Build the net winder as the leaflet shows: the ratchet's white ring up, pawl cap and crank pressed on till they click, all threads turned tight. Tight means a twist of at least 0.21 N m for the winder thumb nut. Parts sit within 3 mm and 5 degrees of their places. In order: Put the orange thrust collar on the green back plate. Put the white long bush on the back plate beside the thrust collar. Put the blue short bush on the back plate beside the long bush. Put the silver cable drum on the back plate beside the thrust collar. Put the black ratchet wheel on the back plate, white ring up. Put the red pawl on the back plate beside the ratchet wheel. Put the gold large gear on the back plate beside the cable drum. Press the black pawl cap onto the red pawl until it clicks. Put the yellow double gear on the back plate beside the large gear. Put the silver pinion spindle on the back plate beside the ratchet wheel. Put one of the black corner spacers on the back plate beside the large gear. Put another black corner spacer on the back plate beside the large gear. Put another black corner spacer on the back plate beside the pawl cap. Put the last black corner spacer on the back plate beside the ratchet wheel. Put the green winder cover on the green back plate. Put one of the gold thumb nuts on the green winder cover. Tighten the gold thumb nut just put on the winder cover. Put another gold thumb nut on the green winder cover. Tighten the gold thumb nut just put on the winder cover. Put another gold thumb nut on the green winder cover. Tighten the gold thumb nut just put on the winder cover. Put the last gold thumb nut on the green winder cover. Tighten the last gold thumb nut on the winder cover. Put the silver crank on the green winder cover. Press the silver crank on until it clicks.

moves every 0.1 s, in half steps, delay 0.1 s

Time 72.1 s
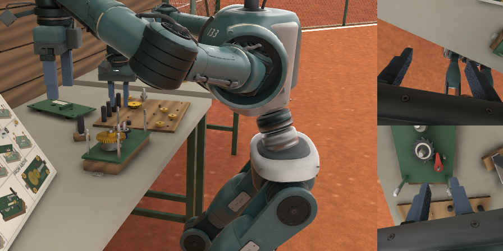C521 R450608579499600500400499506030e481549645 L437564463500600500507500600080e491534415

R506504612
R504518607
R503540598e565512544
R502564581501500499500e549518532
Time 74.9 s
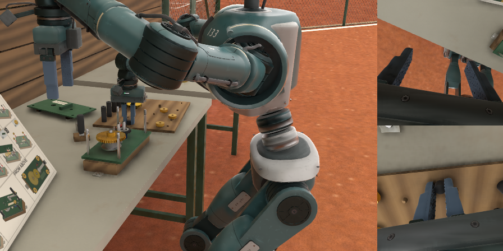C521 R452636613500600500400500506015e504560662 L437564463500600500507500600080e491534416

R500468500
R500444500
R500424494499500499500
R499414483
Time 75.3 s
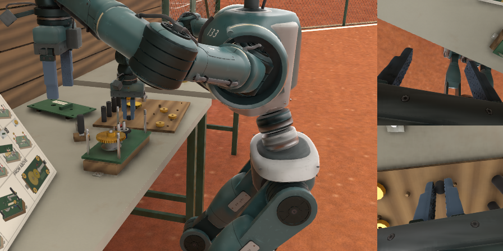C521 R452629613500600500400500506015e505558663 L437564463500600500507500600080e491534416

R499412472
R498420452e470470483
R497434432500500500500e454468471
R497458415
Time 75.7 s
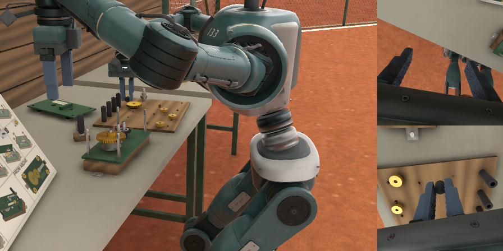C521 R452611607500600500400500506015e503552662 L437564463500600500507500600080e491534416

R496480407
R495494400
R496506401
R497520421
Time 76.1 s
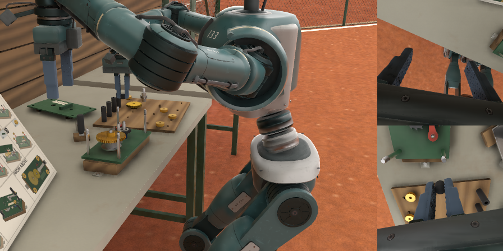C521 R450605587501600500400501506015e489548652 L437564463500600500507500600080e490535416

R498534443499500501500
R500538470
R500536489
R500520500
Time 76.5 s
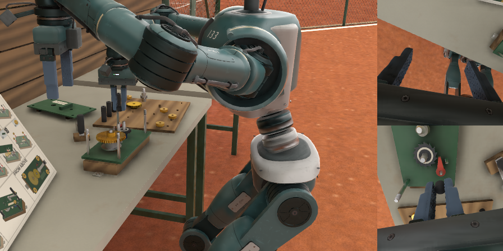C521 R450611574500600500400500506015e480551643 L437564463500600500507500600080e490535416

hold
R500500500
hold
R500502500
R497512500
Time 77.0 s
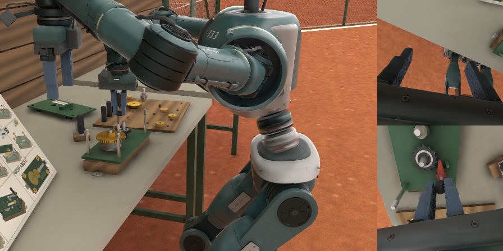C521 R450614574500600500400500506015e480552643 L437564463500600500507500600080e490535416

R497524500
R497526500
R500520500
R500516500
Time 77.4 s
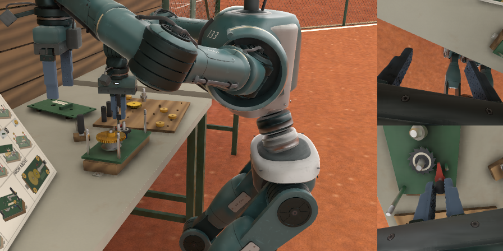C521 R449617574500600500400500506015e479554643 L437564463500600500507500600080e490535416

R500514500
hold
R500502500
hold
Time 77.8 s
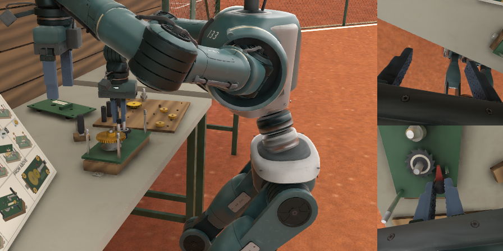C521 R449620574500600500400500506015e479555643 L437564463500600500507500600080e490535416

hold
R500506500
R500514500
R500516500
R500520500
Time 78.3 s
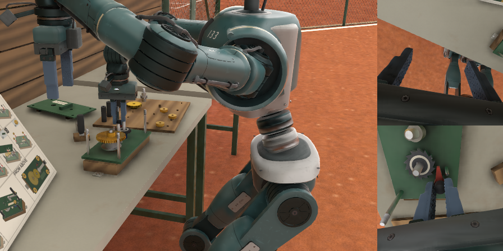C521 R449621574500600500400500506015e479556643 L437564463500600500507500600080e490535416

R500526500
R500530500
R500530500
hold
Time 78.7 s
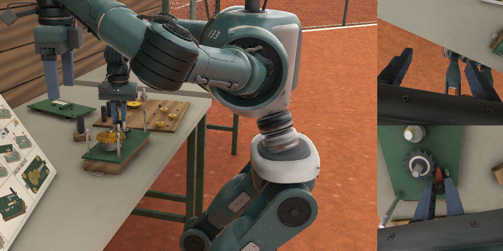C521 R449622574500600500400500507015e479556642 L438564463500600500507500600080e490535416

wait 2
R500518500
R500512500
R500506500
R500502500
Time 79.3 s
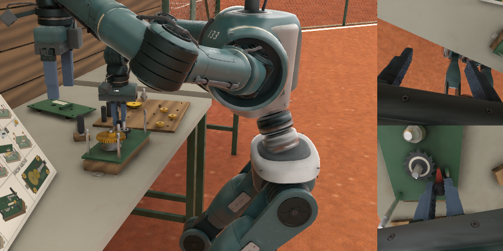C521 R449622574500600500400500506015e479557642 L437564463500600500507500600080e490535416

R500498500
R500496500
R500494500
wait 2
R500496500
R500500500500500500510
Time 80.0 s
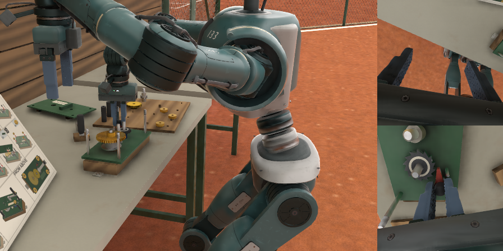C521 R449622574500600500400500506015e479557642 L437564463500600500507500600080e490535416

R500500500500500500507
hold
hold
R500498500
R500482500
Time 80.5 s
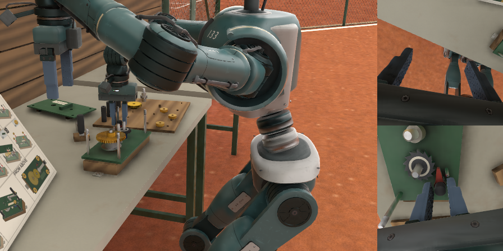C521 R449622574500600499400500506022e479557642 L437564463500600500507500600080e490535416

R500464503500500500540
R500440511500498500540
R501426523500496500540
R499436551500492500532
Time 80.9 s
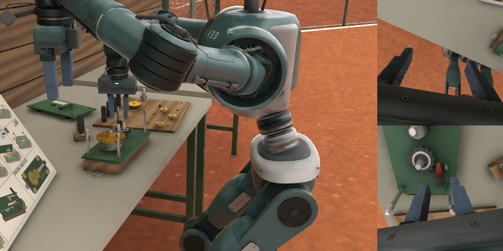C521 R449615575500600499400500506036e480553644 L437564463500600500507500600080e490535416

R502456581500490500500
R501476599500490500500e568490562
R501490605501490499500e569492555
R501498605501490499500
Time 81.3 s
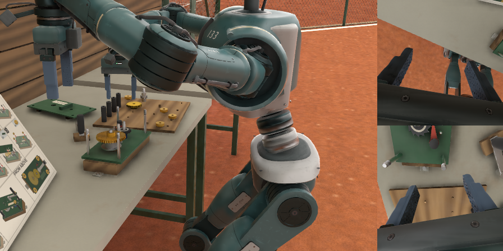C521 R450604590499600499400499500068e491549654 L437564463500600500507500600080e490535416

R501500605501490499500
R501500605500490500500
R501502605500490500500
R501502605500490500500
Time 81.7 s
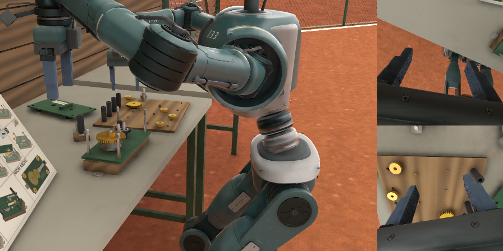C521 R450604612500600499400500492068e506551663 L437564463500600500507500600080e490535416

R501500602501490499500
R501500605501490499500
R500504603501490501500
R500518600501490501500
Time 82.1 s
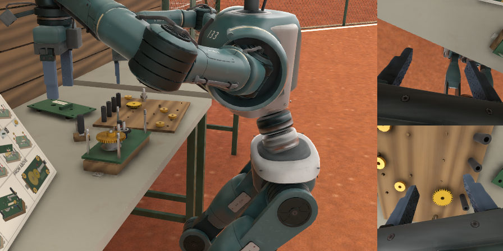C521 R451604635500600499401500485068e519553668 L437564463500600500507500600080e490535416

R501534593501490499500
R500554574501490499500
R501566550500492500500
R501558525501494501500
